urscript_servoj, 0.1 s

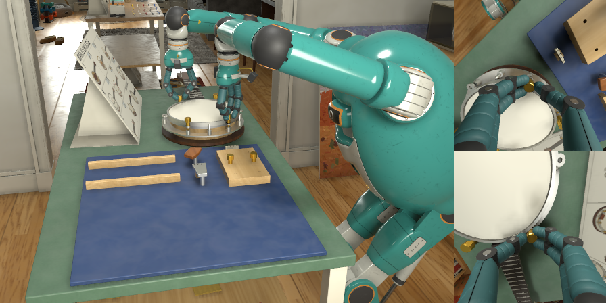R joints 112 65 -63 81 -85 101 -136, 594 -243 88, 0 1 -100, 100 -3 0, 8, tips 0 -13 145, 12 12 145, -12 12 146. L joints 136 36 -86 91 -69 85 139, 461 -52 87, 0 0 -100, 56 83 0, 8, tips 0 14 145, 12 -10 145, -12 -13 146. Torso joints 361. Base. Camera 601 1279 568, -9 -91 -41, -99 10 0
servoj([1.9534, 1.1370, -1.1082, 1.4057, -1.4888, 1.7684, -2.3794]) # right
rq_move(239) # right
set_thumb([0.000, -0.013, 0.145]) # right
set_index([0.012, 0.012, 0.145]) # right
set_middle([-0.012, 0.012, 0.146]) # right
servoj([2.3808, 0.6303, -1.4958, 1.5903, -1.2128, 1.4828, 2.4184]) # left
rq_move(238) # left
set_thumb([0.000, 0.014, 0.145]) # left
set_index([0.012, -0.010, 0.145]) # left
set_middle([-0.012, -0.013, 0.146]) # left
set_torso([0.361])
set_base([0.000, 0.000, 0.0000])

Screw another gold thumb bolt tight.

servoj([1.9552, 1.1367, -1.1090, 1.4050, -1.4883, 1.7682, -2.3210]) # right
rq_move(255) # right
set_thumb([0.000, -0.003, 0.140]) # right
set_index([0.012, 0.005, 0.143]) # right
set_middle([-0.012, 0.004, 0.143]) # right
servoj([2.3771, 0.6281, -1.4877, 1.5889, -1.2164, 1.4883, 2.3612]) # left
rq_move(255) # left
set_thumb([0.000, 0.002, 0.140]) # left
set_index([0.012, -0.005, 0.143]) # left
set_middle([-0.012, -0.005, 0.143]) # left
